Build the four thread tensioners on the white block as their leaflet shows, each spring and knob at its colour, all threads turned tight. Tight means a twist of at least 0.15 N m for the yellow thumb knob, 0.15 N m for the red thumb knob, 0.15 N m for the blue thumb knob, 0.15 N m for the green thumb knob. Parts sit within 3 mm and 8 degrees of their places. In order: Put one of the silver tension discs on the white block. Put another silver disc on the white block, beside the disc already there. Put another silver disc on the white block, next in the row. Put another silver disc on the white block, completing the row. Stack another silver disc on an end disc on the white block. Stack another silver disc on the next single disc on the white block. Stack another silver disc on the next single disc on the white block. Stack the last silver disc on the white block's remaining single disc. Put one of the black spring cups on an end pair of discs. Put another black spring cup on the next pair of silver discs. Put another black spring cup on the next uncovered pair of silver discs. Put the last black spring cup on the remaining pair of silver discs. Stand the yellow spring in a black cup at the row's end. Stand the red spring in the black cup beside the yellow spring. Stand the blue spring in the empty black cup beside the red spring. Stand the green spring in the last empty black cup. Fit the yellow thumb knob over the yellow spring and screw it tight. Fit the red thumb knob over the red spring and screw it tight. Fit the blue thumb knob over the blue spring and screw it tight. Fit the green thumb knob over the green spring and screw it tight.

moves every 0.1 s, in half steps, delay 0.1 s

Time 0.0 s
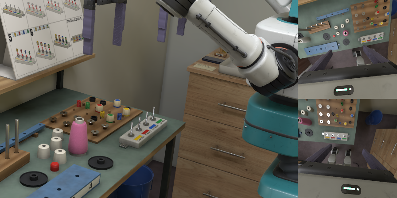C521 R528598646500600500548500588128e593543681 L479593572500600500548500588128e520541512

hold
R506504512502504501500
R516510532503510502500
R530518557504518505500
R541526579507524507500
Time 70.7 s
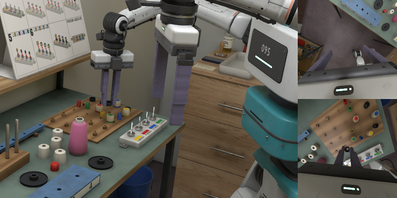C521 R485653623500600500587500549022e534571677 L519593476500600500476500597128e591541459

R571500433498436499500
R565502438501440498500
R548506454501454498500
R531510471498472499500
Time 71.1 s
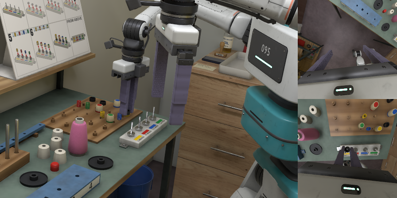C521 R500653609499600500554500584022e533571675 L519593476500600500476500597128e591541459

R514508488498488499500
R504504498
hold
hold
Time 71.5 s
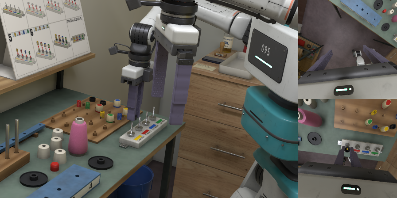C521 R504655605500600500542500591022e531571673 L519593476500600500476500597128e591541459

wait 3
R498506499
R497514500e498498496
R497520500
R498520499
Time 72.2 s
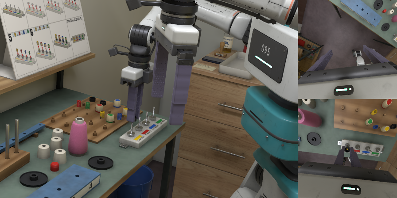C521 R504657605500600500543500590022e531571672 L519593476500600500476500597128e591541459

R500530500
R500538500
R500536500
R501528498
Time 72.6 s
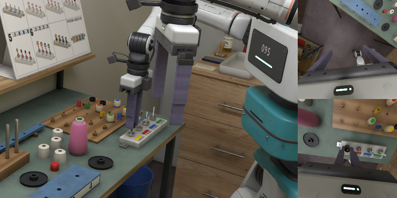C521 R504664605500600500543500590022e530574671 L519593476500600500476500597128e591541459

R500516500
hold
hold
hold
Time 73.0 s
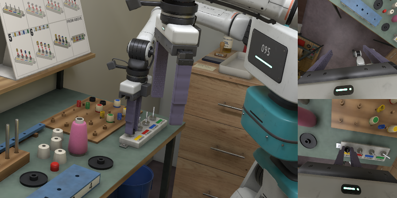C521 R503667605500600500543500590022e530575671 L519593476500600500476500597128e591541459

R500500500500500500510
hold
hold
hold
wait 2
